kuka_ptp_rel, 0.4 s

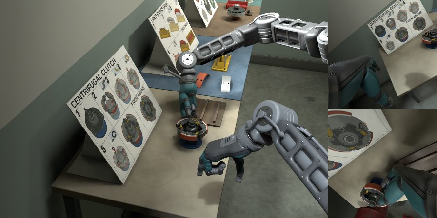R joints 63 72 -80 92 130 -67 92, 494 -276 65, -4 99 -12, 0 -12 -99, 15, tips 15 25 124, 15 68 125, 6 43 74, -10 41 66. L joints 82 54 -79 129 57 -77 60, 469 118 159, 0 0 -100, -95 30 0, 56, tips 15 2 124, 15 -95 126, 6 -44 74, -10 -40 66. Torso joints 289. Base. Camera 656 793 802, -6 -84 -55, -100 7 1

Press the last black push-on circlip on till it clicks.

R: PTP_REL {A1 -0.35, A2 -0.24, A3 -0.10, A4 -0.13, A5 -0.06, A6 0.38, A7 -0.23}
R: GRIP(14.4)
